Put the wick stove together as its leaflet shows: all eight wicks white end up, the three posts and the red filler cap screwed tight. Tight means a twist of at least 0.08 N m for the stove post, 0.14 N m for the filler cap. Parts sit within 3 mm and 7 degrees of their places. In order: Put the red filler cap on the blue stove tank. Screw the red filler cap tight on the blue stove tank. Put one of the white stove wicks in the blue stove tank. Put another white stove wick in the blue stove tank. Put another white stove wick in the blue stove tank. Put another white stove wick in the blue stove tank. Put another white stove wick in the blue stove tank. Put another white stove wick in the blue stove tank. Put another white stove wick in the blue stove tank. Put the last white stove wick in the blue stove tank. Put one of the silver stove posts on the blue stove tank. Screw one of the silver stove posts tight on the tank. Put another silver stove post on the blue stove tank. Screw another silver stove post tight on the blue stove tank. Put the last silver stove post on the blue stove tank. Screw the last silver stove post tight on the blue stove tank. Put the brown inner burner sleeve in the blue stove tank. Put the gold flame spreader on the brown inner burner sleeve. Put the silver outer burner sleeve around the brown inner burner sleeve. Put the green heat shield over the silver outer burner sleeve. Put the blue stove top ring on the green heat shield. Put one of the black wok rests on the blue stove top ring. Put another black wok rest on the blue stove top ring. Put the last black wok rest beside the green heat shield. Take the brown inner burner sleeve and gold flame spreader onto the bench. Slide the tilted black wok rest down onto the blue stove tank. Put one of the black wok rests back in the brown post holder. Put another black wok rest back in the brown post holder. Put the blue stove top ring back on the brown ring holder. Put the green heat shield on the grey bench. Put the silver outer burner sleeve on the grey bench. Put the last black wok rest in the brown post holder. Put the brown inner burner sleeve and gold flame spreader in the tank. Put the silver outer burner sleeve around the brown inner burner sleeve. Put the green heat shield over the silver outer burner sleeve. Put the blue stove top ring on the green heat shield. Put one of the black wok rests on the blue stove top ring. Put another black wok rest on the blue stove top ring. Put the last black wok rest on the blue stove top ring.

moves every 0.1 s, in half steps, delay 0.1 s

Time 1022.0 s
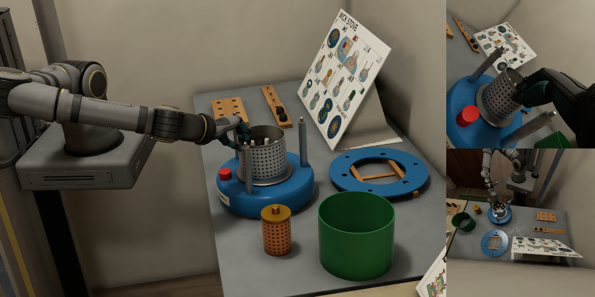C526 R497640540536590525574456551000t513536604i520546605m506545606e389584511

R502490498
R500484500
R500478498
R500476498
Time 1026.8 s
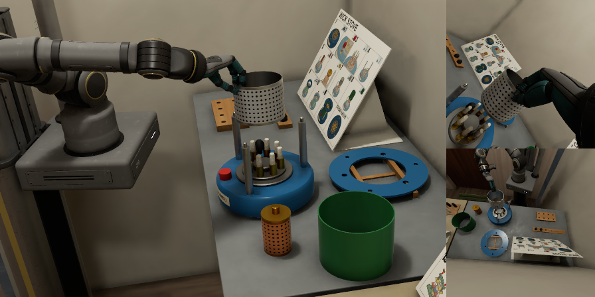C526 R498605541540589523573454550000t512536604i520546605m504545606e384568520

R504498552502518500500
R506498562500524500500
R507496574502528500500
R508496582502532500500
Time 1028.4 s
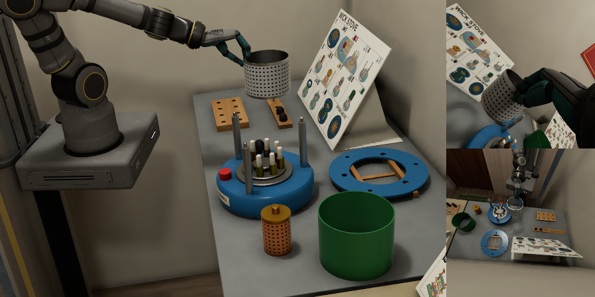C526 R502606586547588500588453500000t512536604i520546605m504544605e396544547

R513558577500526498500e584474614
R513566575500526498500t501515493i498491496e566484648
R513568573502524498500e541498673
R511572565502522498500e516518682
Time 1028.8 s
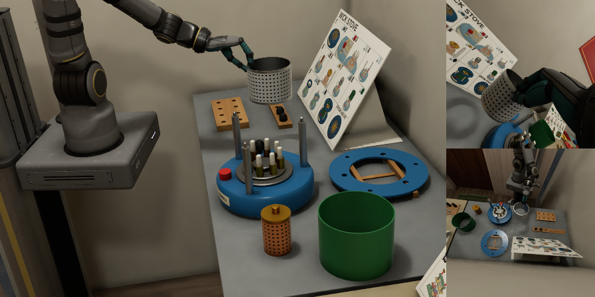C526 R505616600546588492587453485000t512536604i519546605m504544605e411539565

R511574553502518498500e497538678
R507580535500512500500e487554660
R504582520500506500500e483564640
R502582508500502500500e490564612
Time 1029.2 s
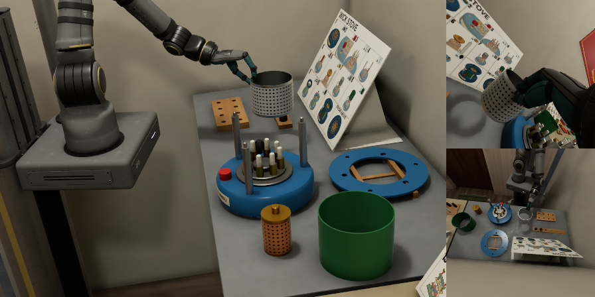C526 R506629610546588487584452474000t512536604i519545605m504544605e413544597

R500576500e496564591
R500568498e497562574
R499558496e498554560
R502544498e500542541
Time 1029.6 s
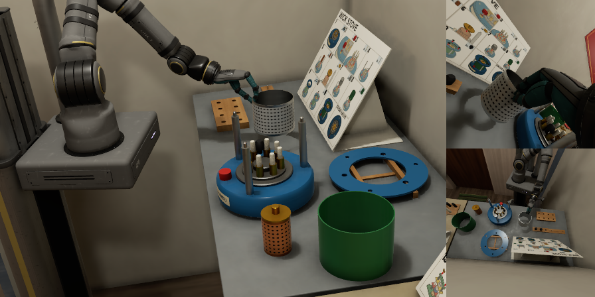C526 R507643611546588487584452474000t512536604i519545605m504544605e411556615

R501532496
R502520498
R500510498e495516513
Re488514513
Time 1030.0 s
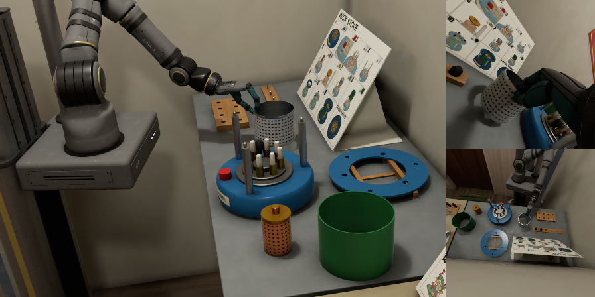C526 R507650611546588487584452474000t512536604i519545605m504544605e411562621

R500500498
Rt501514494e491510508
hold
hold
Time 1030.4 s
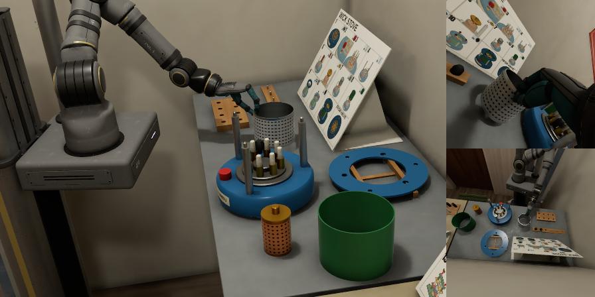C526 R506651611546588487584452474000t512536604i519545605m504544605e410564622

hold
hold
hold
R499498496
hold
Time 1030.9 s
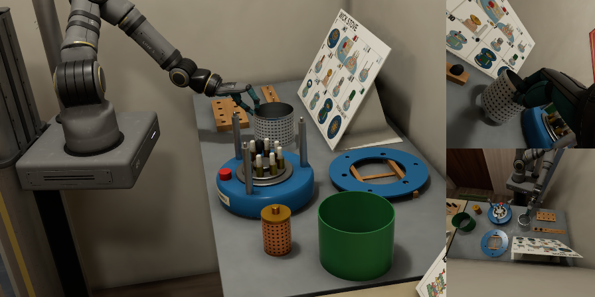C526 R506651611546588487584452474000t512536604i519545605m504544605e409564623

hold
R502498498
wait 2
R500504498
R500510498500500498500
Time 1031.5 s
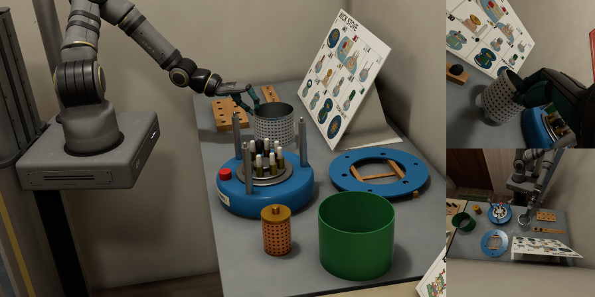C526 R506650611546588487584452474000t512536604i519545605m504544605e409564623

R500516498
R499520496
R499520496502500498500
R500518498
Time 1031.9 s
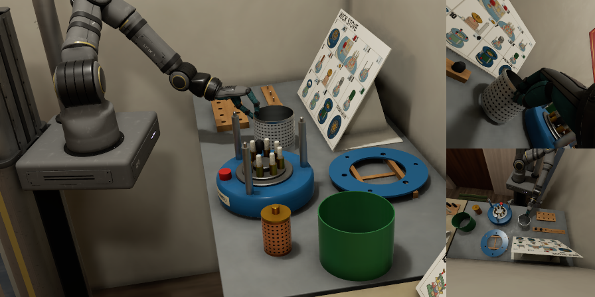C526 R506654611547587486583451474000t512536604i519545605m504544605e410566624

R500514498
R500510498
R500506498
hold
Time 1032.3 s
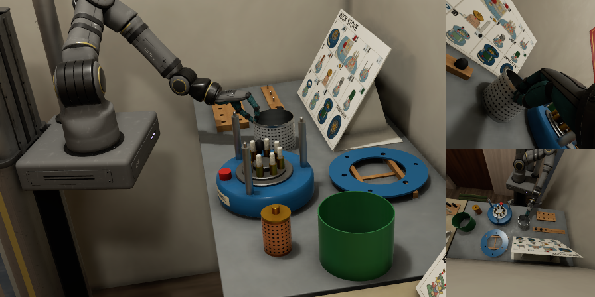C526 R506656611547587487583451473000t512536604i519545605m504544605e410569626

hold
Rt500511496i499494498m500492496
R502500498t500504499i500498499m500497499
Rt500499500i500501500m500501500
Rt500499500i500501500m500501500
Rt500498500i500501500m500502500
Rt500498500i500502500m500502500
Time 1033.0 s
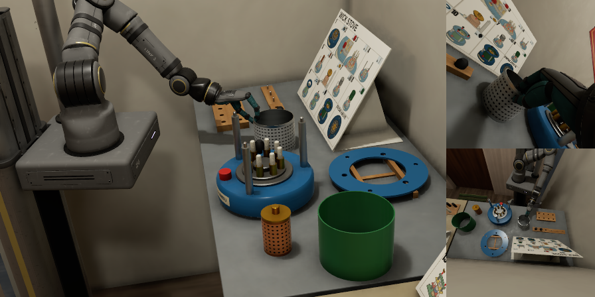C526 R506656611547587487583451474000t511534604i519547605m504546606e410569626

Rt500494500i500506500m500506499
Rt501489500i500509500m500508499
Rt501491500i500506500m501507499
Ri501503500
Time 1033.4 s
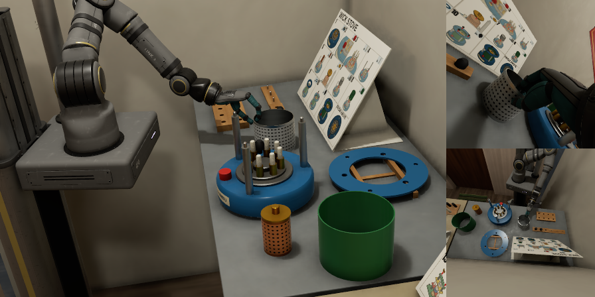C526 R506656611547587487583451474013t512527604i519554605m504553605e410569626

Rm501502500
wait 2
R500482498
R500468498t500496500i500504500m500503500
R502454498t500493500i500507500m500507500
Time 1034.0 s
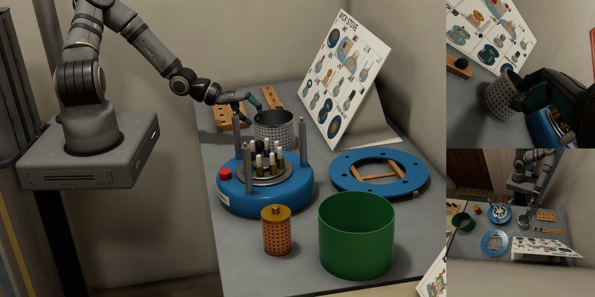C526 R506656611547587487583451474019t512523604i520555605m505555605e410569626

R502454498
R502466498
hold
hold
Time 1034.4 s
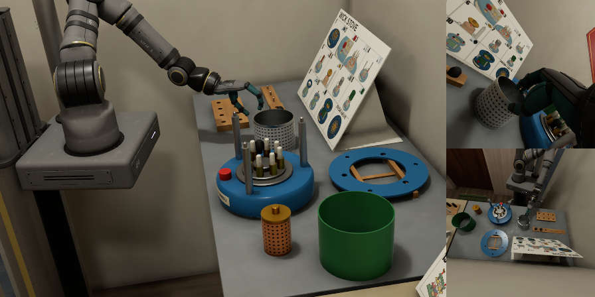C526 R506648611547587487583451474032t512517604i520562605m505562605e408563622

hold
hold
R502498500
R505490503500498500500
R511478512500494502500
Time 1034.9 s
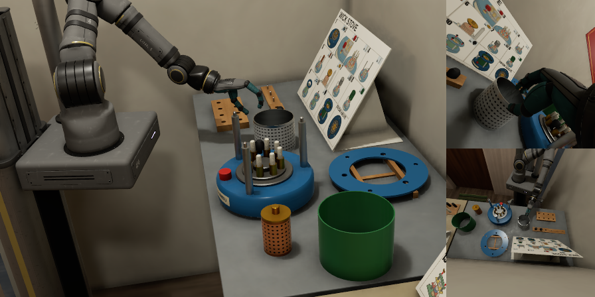C526 R506648611547587487583451474033t512517604i520562605m505562605e407563622

R516460521503490505500
R523440532504484507500e493464467
R528420537504478509500e487456458
R530402539504470509500e485452448
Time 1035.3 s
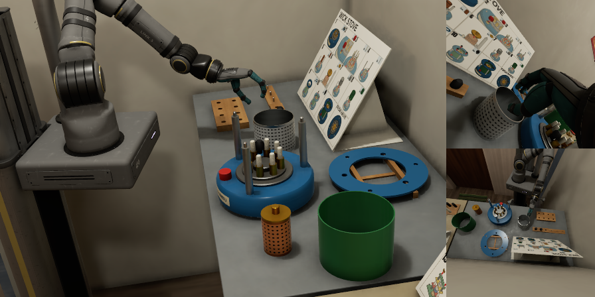C526 R509640615545589491586454479033t512517604i520562605m505562605e407559618

R533386534504464511500e489446435
R533374520502458512500e492444422
R531368504502454510500e498442409
R527372484500448508500e506444397
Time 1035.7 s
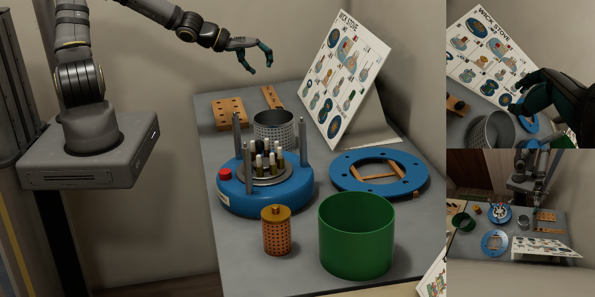C526 R514620622540592502592460498033t512517604i520562605m505562605e405550608

R524384458500444508500e518448384
R525402434497442507500e529458378
R525430409497440505500e540470376
R522460396494438501500e551482378
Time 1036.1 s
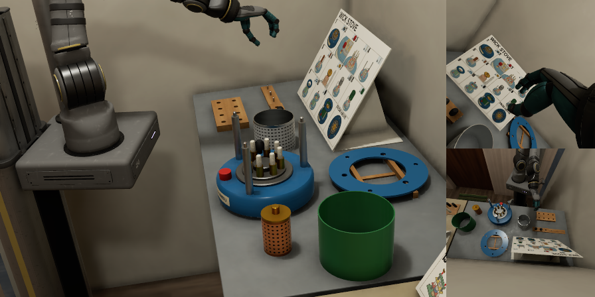C526 R518600615533594513589465530033t512517604i520562605m505562605e407541589

R521484392489432498500
R517510391481428496500e569506398
R512538387477428496500e574518414
R502570387474430501500e580526429
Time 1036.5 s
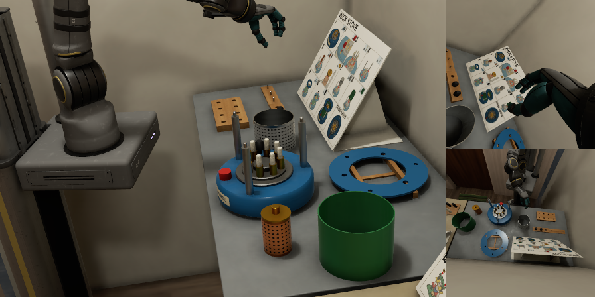C526 R521598596527595518568468566033t512517604i520562605m505562605e416539569

R492594389473432506500e582532443
R480606392473434509500e581536455
R470610400474438513500e575540469
R463604407476444515500e569540480
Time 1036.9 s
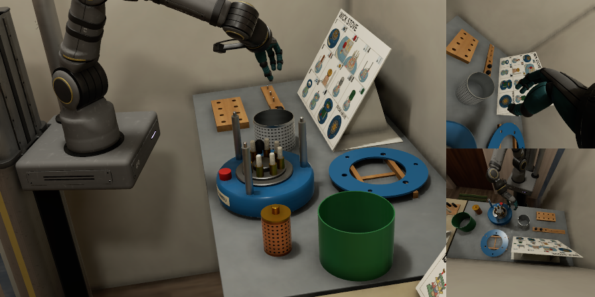C526 R519614577518598512535482592033t512517604i520562605m505562605e431544558

R460594420479450516500e561538490
R460576431483456516500e550532496
R462560444485464515500e541528500
R471542457488472513500e531522502
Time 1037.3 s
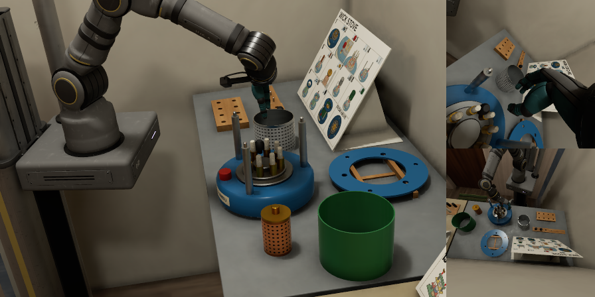C526 R512630563506600504506496600033t512517604i520562605m505562605e442551555

R480528471492482510500e521516502
R489514484e513508502
R497504495498496502500
R500500498
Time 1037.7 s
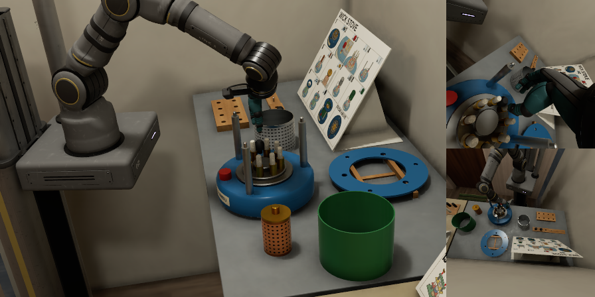C526 R508635558500600500495500600033t512517604i520562605m505562605e446554555

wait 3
R498500500
hold
hold
R500498500
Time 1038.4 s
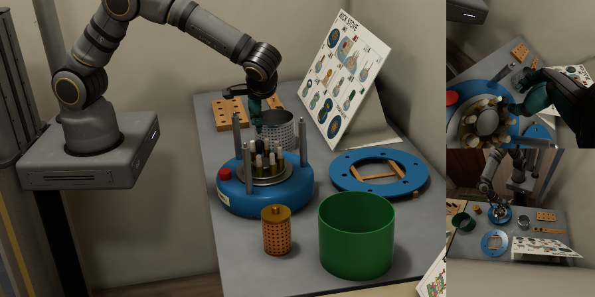C526 R508635558500600500495500600033t512517604i520562605m505562605e446554555

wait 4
R500508500
R500518500
R500528500502502500500
R502534500
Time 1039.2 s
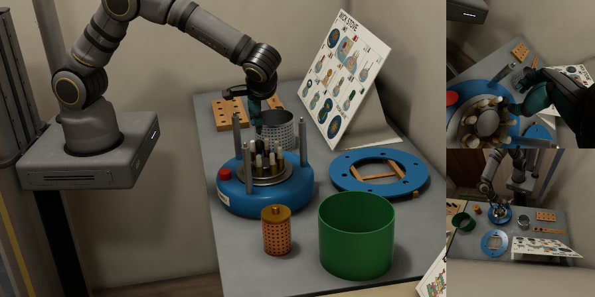C526 R508637558500600500495500600033t512517604i520562605m505562605e447555555

R500538500
R500540500
R500536500
R500532500t500502500i500497500m500498500
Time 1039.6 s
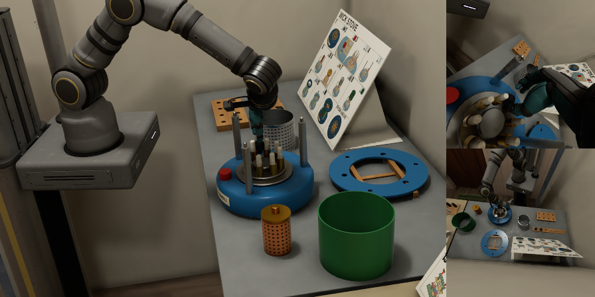C526 R508643558500600501496499600033t512517604i520562605m505562605e449557554

R500526500t500504500i500495500m500496500
R500518500
R500510500t500504500i500495500m500496500
Ri500495500m500496500
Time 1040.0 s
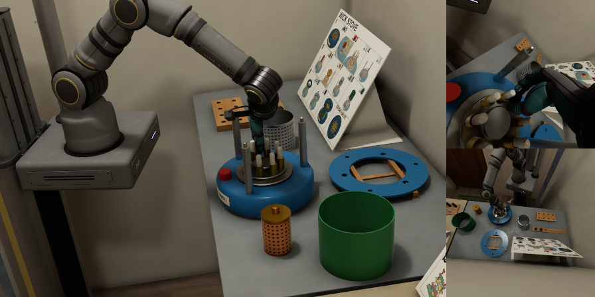C526 R508648558500600501496499600026t512519604i520558605m505559605e450559553

Rt500503500i500495500m500496500
Rt500503500i500495500m500496500
Rt500498500i499500500m500496500
Rm500496500
